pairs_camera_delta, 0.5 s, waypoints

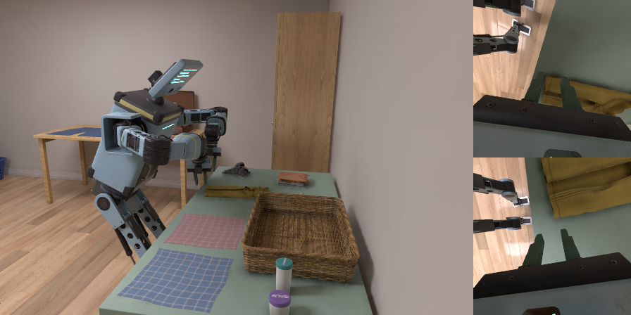R -170 119 1642, 3 86 51, 100 -2 -4, 32. L -145 63 1859, -6 100 4, 100 6 -2, 32. Base. Camera 622, 1 -97 -25

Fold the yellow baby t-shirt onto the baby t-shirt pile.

R: position x=+8 y=+22 z=+48 rotation rx=+0.4 ry=+0.0 rz=+0.0 grip=+6 | L: position x=-15 y=+50 z=-57 rotation rx=+0.0 ry=-0.1 rz=+0.0 grip=+5
